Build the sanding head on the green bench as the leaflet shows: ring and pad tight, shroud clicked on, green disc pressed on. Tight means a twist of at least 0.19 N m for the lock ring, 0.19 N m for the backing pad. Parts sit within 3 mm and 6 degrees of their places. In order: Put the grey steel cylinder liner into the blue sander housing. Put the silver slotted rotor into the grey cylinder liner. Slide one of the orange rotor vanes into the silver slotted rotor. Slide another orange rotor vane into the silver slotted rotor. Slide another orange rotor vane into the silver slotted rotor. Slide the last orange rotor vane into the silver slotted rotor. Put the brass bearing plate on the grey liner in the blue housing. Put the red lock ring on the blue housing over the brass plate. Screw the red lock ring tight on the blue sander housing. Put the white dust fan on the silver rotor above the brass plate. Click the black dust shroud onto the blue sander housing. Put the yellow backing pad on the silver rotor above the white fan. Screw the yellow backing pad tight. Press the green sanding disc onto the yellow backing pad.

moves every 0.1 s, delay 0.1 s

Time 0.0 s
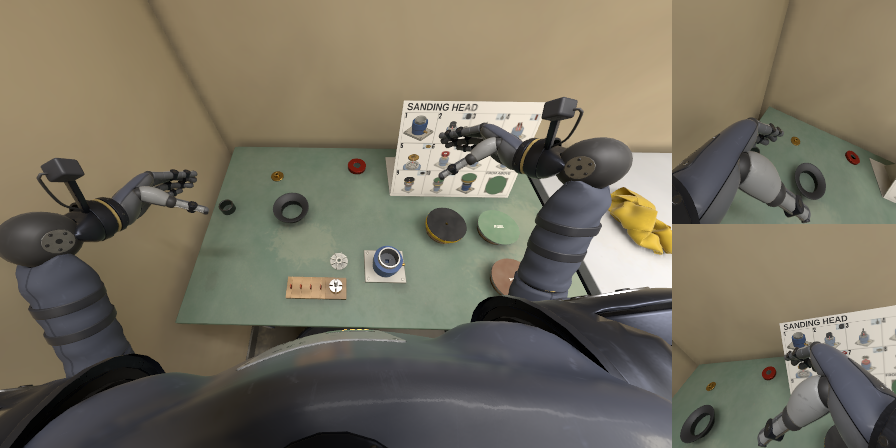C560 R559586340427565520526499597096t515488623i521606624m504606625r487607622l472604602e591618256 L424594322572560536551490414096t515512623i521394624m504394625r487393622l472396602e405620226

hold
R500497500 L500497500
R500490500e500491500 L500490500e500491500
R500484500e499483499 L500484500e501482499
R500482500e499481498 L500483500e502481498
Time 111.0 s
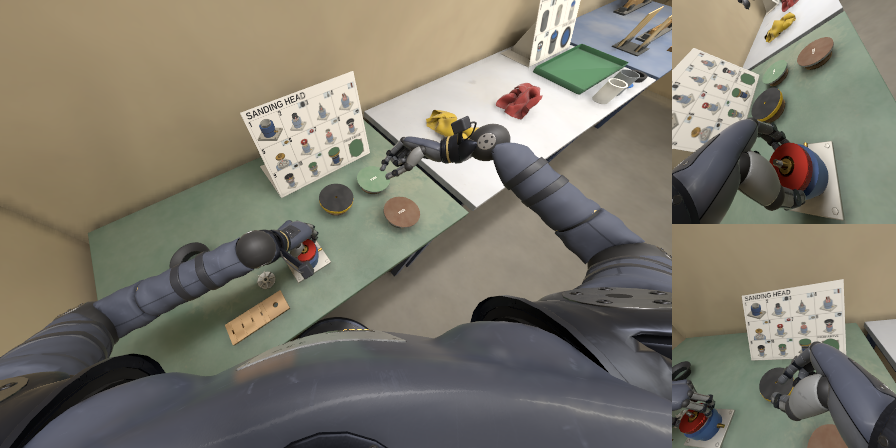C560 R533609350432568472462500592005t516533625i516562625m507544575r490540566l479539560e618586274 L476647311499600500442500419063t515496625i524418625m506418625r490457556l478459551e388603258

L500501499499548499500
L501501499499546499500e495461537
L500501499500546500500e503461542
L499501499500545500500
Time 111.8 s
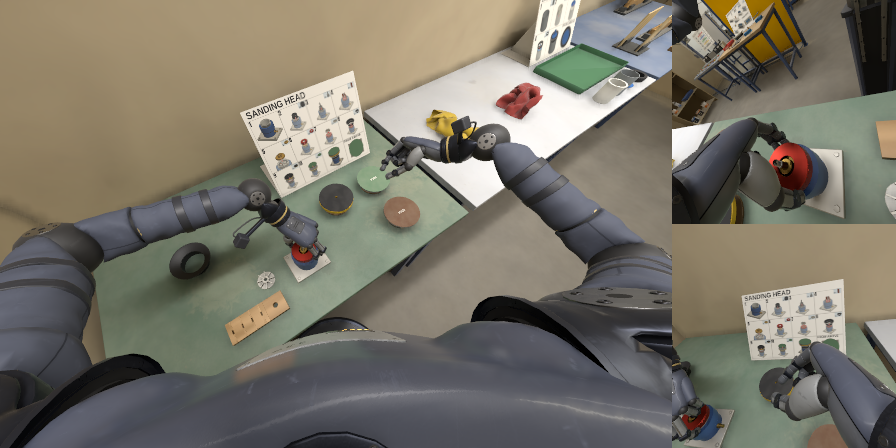C560 R533609350432568472462500592005t516533625i516562625m507544575r490540566l479539560e618586274 L476647310500600501411500546063t515496624i524418625m507418625r490457556l478459551e391581284

L499501499500553501500
L499501500500553501500
L499501500500552501500e539493524
L499501500500552501500
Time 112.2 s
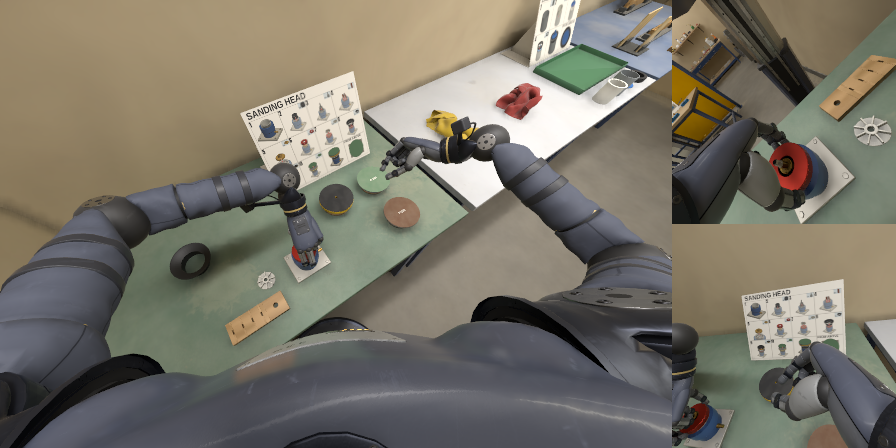C560 R533610350432568472462500592005t516533625i516562625m507544575r490540566l479539560e618587274 L476648310500600500470500596063t515496624i524418625m507418625r490457556l478459551e407580296

L499501500500553500500
L499501501500553500500e530488514
L499501501500552501500t500486500i499507499m500506499
L499501501501552501500t500498500i500501500m500501500
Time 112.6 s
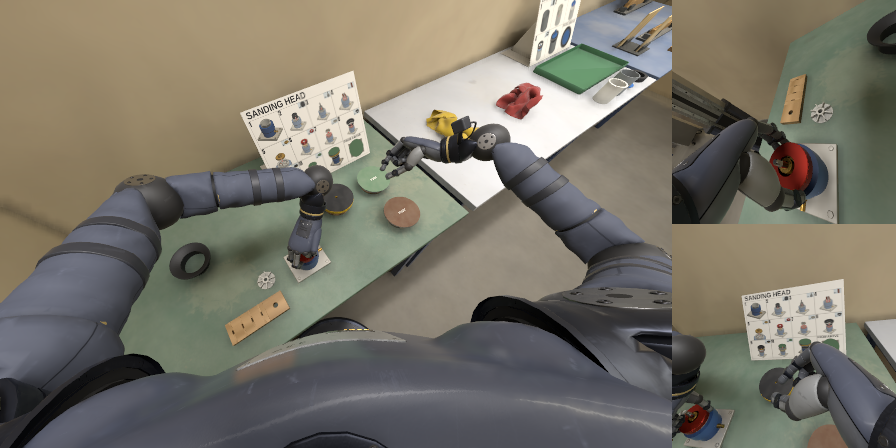C561 R533609350432568472462500592005t516533625i516562625m507544575r490540566l479539560e618586274 L475648310501600500546500589063t516496624i524418625m507418625r490457556l478459551e421576304

L500501501500545500500t500501500i500499500m500499500
L500501501500525500500t500502500i500498500m500498500
Lt500504500i500497500m500497500
L500500500t499506500i500492500m500492500r500501501l500501501
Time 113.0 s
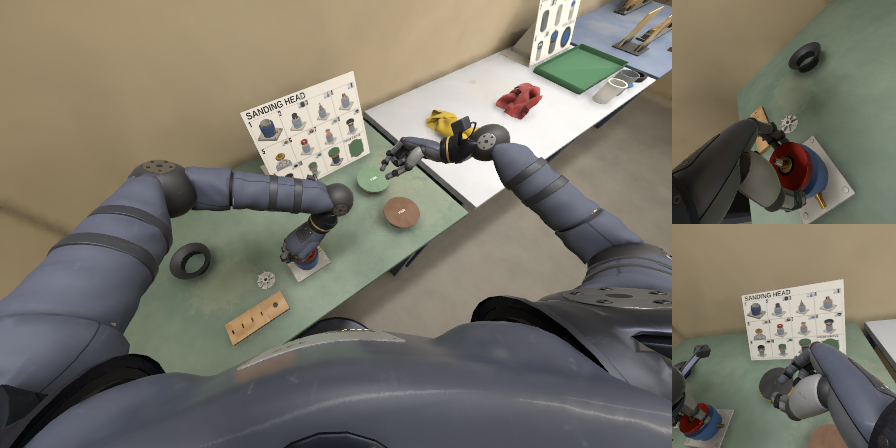C560 R533609350432568472462500592005t516533625i516562625m507544575r490540566l479539560e618586274 L475648310500600500588500547067t516498624i524416625m507416625r490457556l478459551e427572306

Li500490500m500490500r500501502l501502503
Lt499501500r500502506l501502506
L500500499500492500500t500498500r500501504l500500504
L500500499500472500500l500500502e493505497
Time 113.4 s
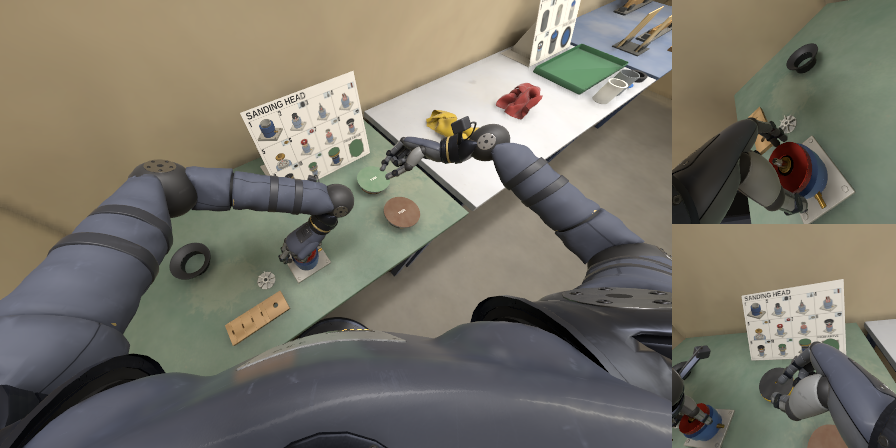C561 R533609350432568472462500592005t516533625i516562625m507544575r490540566l479539560e618586274 L475648310500600500589500546082t515503624i524406625m507406625r490459559l479461554e428572306

L501500499500455500500r500502503l500500502
L501500500500448500500r500502503
L500500500500448500500r500501503e475511489
L500500499500448500500l501500502
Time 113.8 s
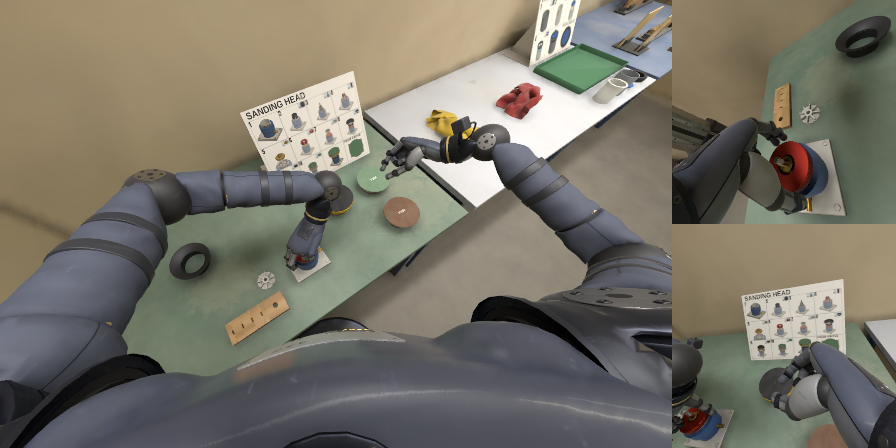C561 R533609350432568472462500592005t516533625i516562625m507544575r490540566l479539560e618586274 L475648310500600500548500588081t515501624i524406625m507405625r490461563l478461557e422576304

L501500499500448499500r500499501
L501500500500448499500r500499501e463507480
L501500500500448500500r500499501
L501500501500448500500
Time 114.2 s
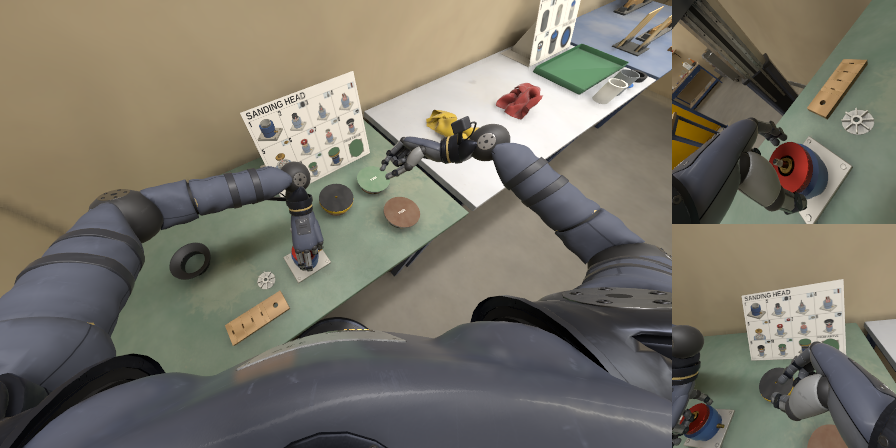C561 R533609350432568472462500592005t516533625i516562625m507544575r490540566l479539560e618586274 L476648310500600500472500596081t515501624i524406625m507405625r490460565l479461559e408580297

L501500501501448499500r500500501e461504471
L500500501501448499500
L500500500501449500500
L500500500501451500500
